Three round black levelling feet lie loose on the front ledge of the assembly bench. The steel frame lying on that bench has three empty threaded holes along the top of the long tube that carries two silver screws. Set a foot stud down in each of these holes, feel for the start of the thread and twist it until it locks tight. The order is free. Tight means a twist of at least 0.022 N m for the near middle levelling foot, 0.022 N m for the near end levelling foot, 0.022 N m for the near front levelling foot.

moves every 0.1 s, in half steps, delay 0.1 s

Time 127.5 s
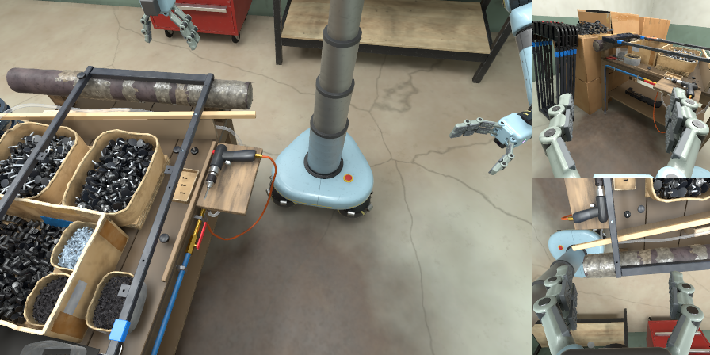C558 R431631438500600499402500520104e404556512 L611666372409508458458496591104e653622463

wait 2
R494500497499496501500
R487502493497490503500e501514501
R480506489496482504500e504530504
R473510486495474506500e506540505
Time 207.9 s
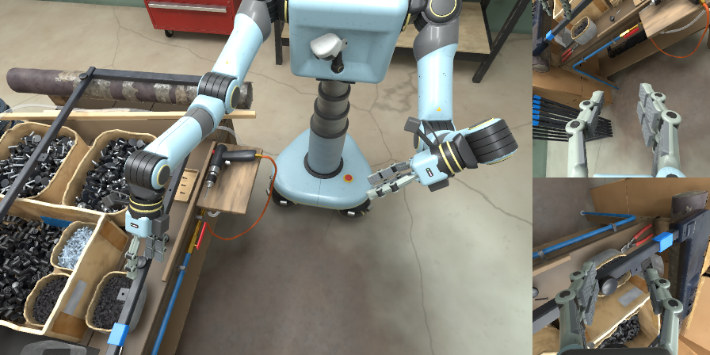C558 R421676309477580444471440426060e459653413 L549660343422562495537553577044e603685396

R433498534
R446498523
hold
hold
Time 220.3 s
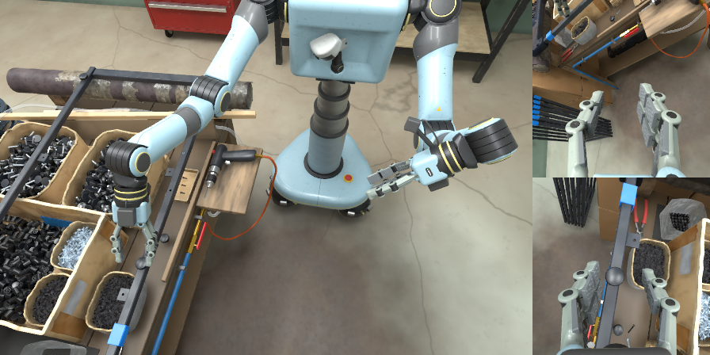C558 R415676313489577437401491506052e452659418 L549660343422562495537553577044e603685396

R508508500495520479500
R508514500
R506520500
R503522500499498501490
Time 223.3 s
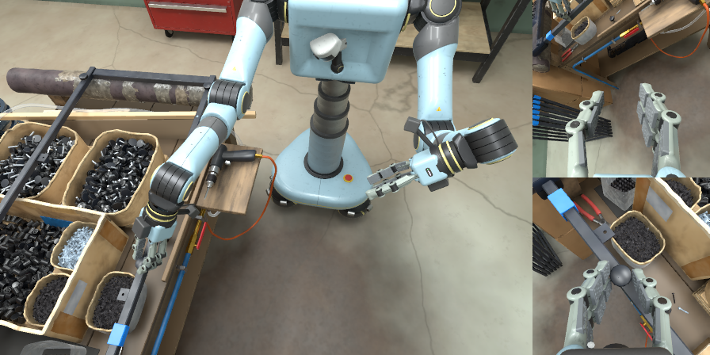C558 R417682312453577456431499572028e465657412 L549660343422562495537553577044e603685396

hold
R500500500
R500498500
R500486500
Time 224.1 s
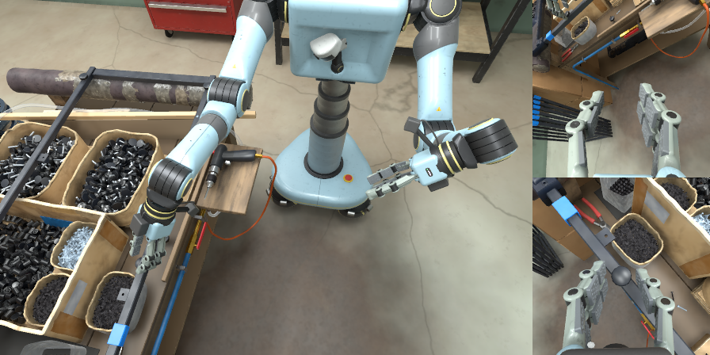C558 R417675313453577457432500573038e465653411 L549660343422562495537553577044e603685396

R471474590546452477500
R463488613553432470500
R464498619545420466500
R466506613531414463500
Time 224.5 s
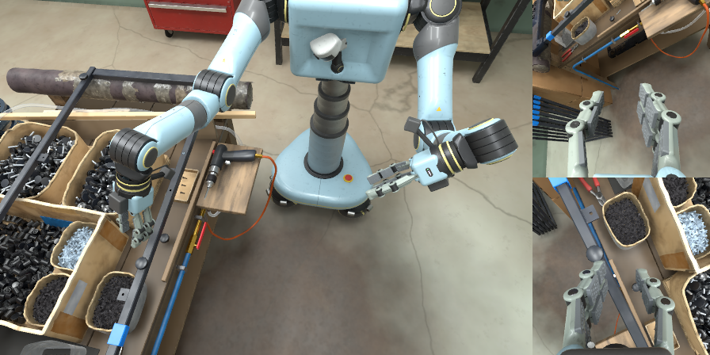C558 R411670331479593469410494543038e450648416 L549660343422562495537553577044e603685396

R470516600521418465500
R480538569510446477500
R493558534504478490500
R499578513
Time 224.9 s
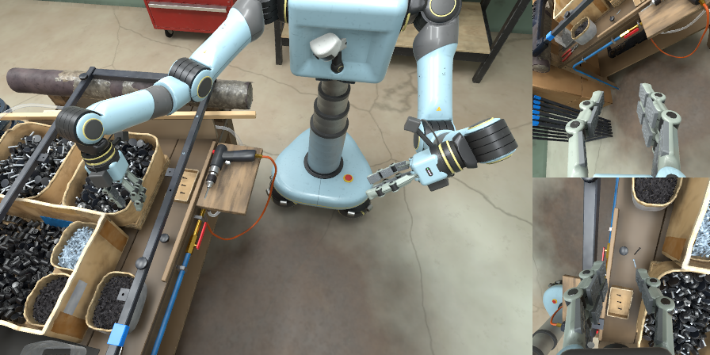C558 R406674347509597478400509499038e440648422 L549660343422562495537553577044e603685396

R500582506501500499500
R500584503
R501582501
R500582500
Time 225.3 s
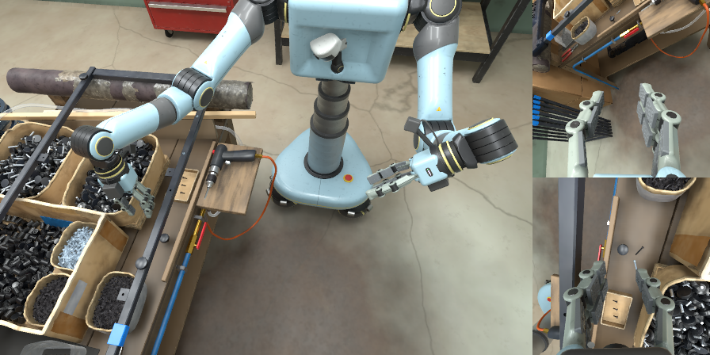C558 R406692348511597479401510497038e440661426 L549660343422562495537553577044e603685396

R500582500
R501584501
R501578501
R500548503
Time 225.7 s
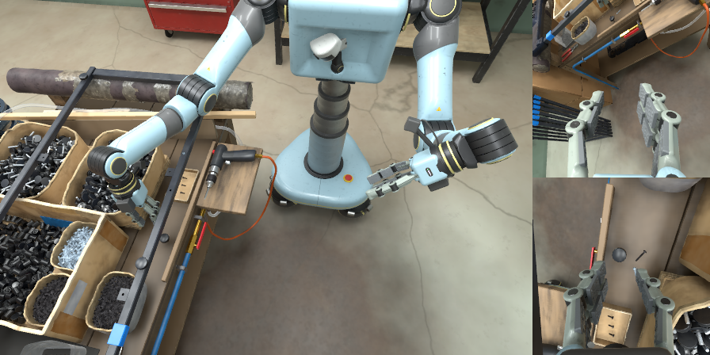C558 R406710348511597480401510497038e441668428 L549660343422562495537553577044e603685396

R499516501
hold
hold
R510504498
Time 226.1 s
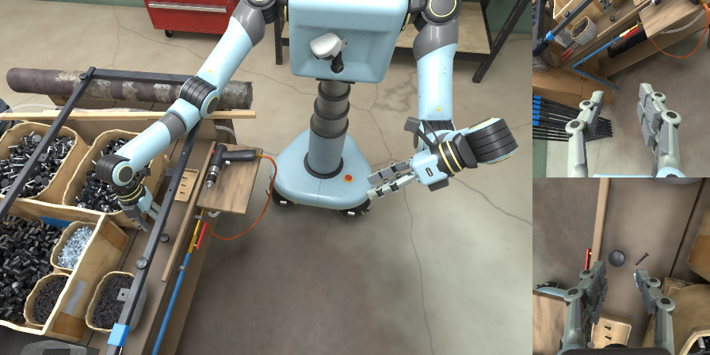C558 R406714348511597479401510497038e441669428 L549660343422562495537553577044e603685396

R518508498
R517508499
hold
hold
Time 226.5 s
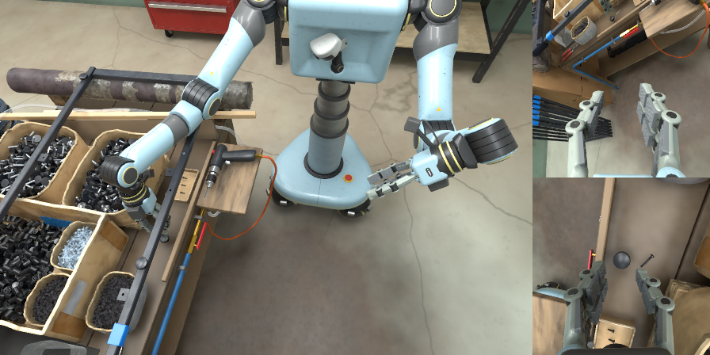C558 R409716348510597479401510497038e442671428 L549660343422562495537553577044e603685396

hold
R502522491
R505544483
R508550486
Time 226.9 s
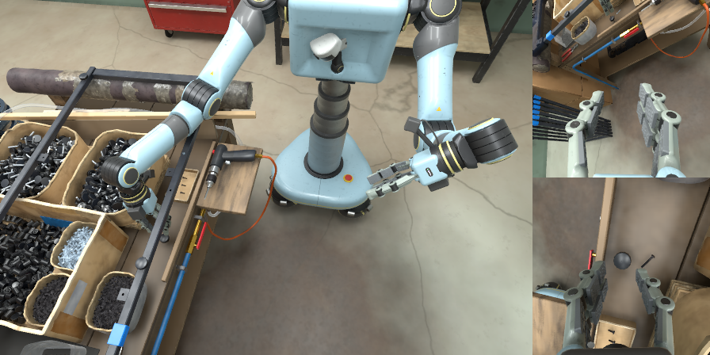C558 R409719347511597480401510497038e443670427 L549660343422562494537553577044e603685396

R504536493
R500524500
R499516499
hold
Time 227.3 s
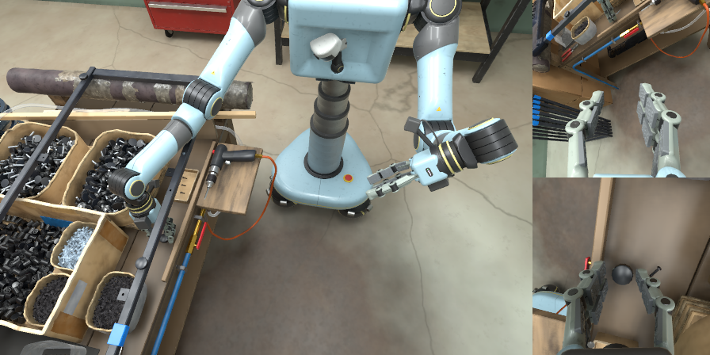C558 R409726345511597479401510497038e444669426 L549660343422562495537553577044e603685396

hold
hold
R501498501500500500480
hold
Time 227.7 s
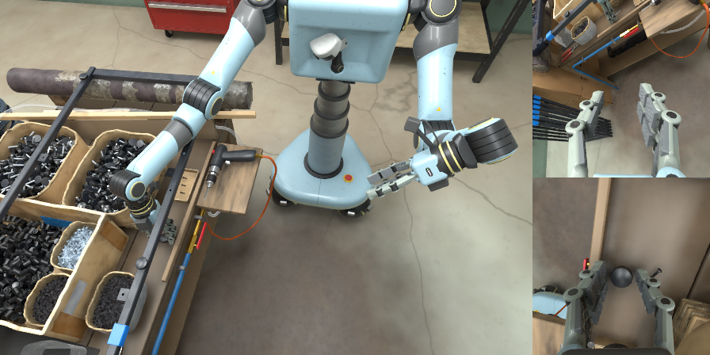C558 R409727345511597479401510497038e444669426 L549660343422562495537553577044e603685396

hold
hold
hold
hold
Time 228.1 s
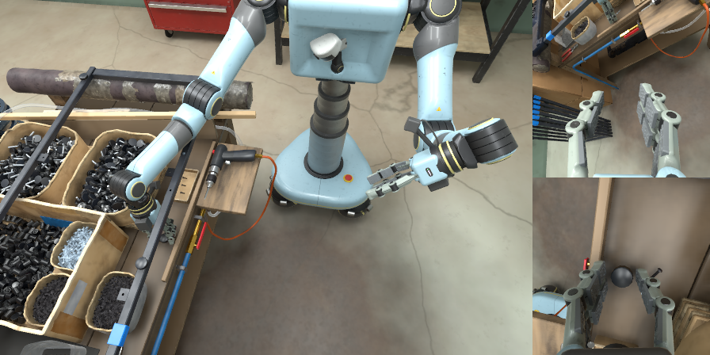C558 R410727345511597480401510497037e444669426 L549660343422562495537553577044e603685396

hold
hold
hold
hold
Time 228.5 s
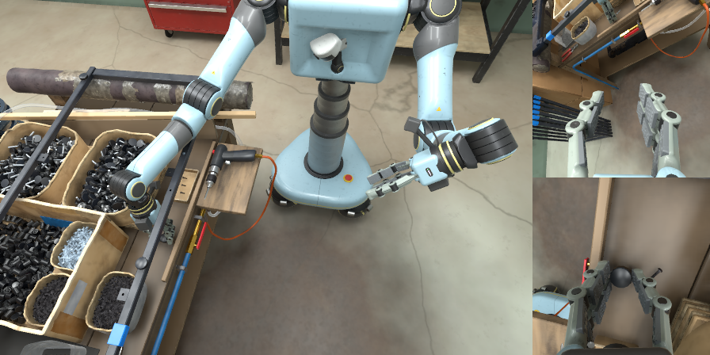C558 R410727345511597480401510497027e444669426 L549660343422562495537553577044e603685396

hold
hold
R497482503
R496462504
R491446510
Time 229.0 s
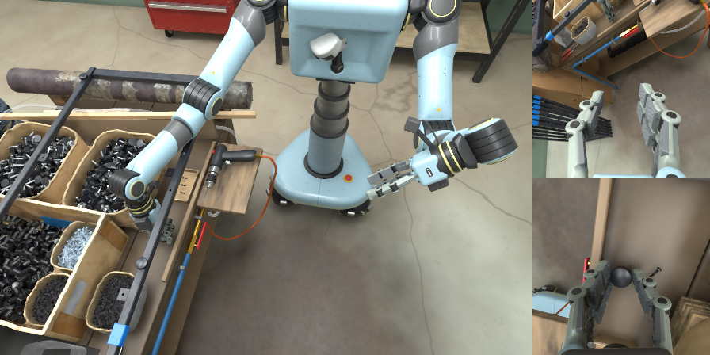C558 R409725345510597479401510497027e444669426 L549660343422562495537553577044e603685396

R488442516
R488438519
R492434517
R495428514
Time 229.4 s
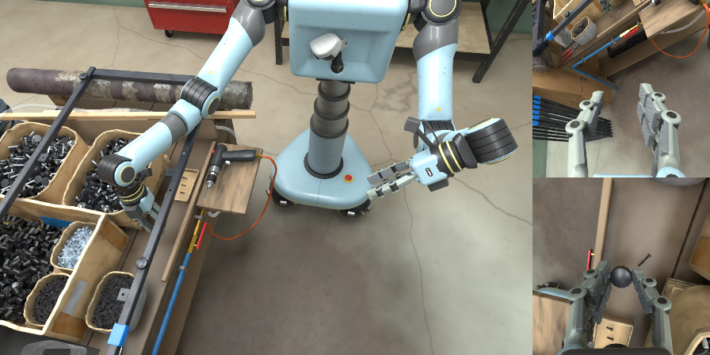C558 R407713348510597479401510497027e441670428 L549660343422562495537553577044e603685396

R498430511
R499454507
R500482503
hold
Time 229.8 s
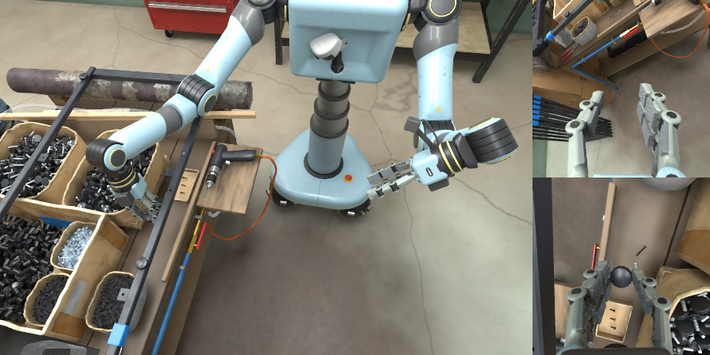C558 R406701350511597479401510497027e439667428 L549660343422562495537553577044e603685396

hold
R501498501
R501492501e501492501 L500492503e501492501
R500480500e501478501 L500480503e500480503
R500464500e501460501 L500464503e500466503
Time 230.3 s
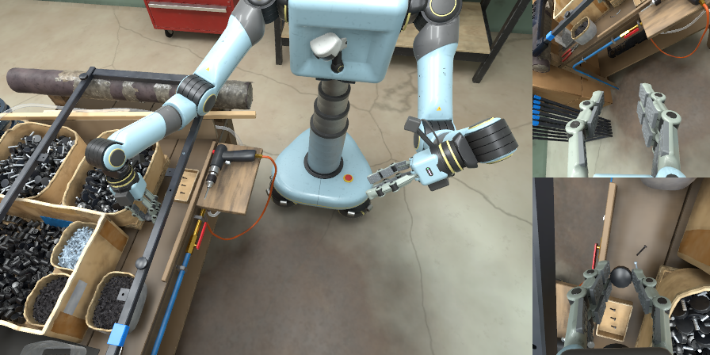C558 R406699350511597479401510497027e439665428 L549658343422562495537553577044e603683397

R500454503e503452503 L501456501e500456503
R501446501499500501500e504446501 L501446501e500448503
R501446501e504442501 L501446501e500446503
R500448500e504440501 L500448503499500501500e499448504
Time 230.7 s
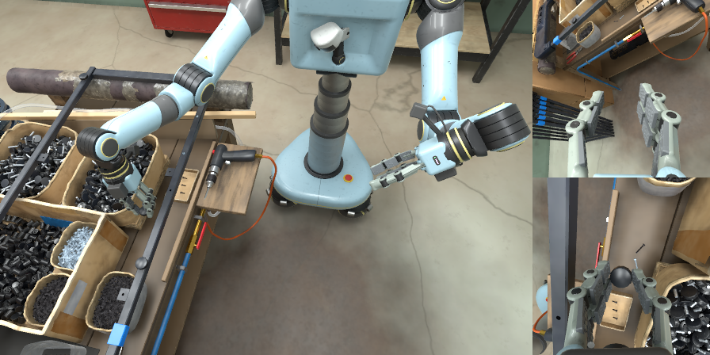C558 R407689350510597479401510497027e440654428 L549648343422562495537553577044e603673397

R500454500e503442500 L499454501e500452506
R501456501e504444501 L500456500500500500500e499452504
R501456501e504444501 L500456500e499450504
R499452501e503440500 L501452501e499450504
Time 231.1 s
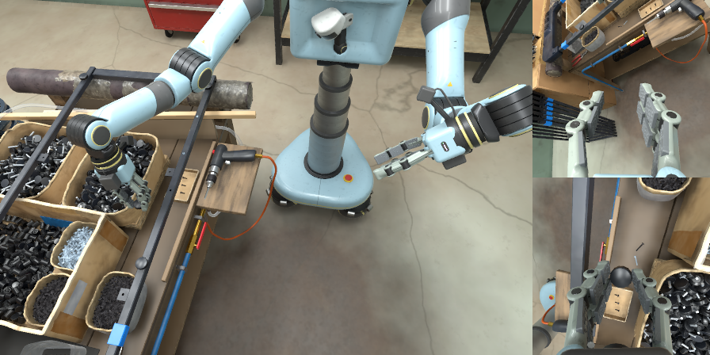C558 R407681350510597479401510497027e441645429 L549640343422562494537553576044e603665398

R499452501e503442500 L501452501e500450503
R501454501e503444500 L500454500e500452503
R501456501e503444500 L500458500e500454506
R500454500e503442500 L500454500e499452504
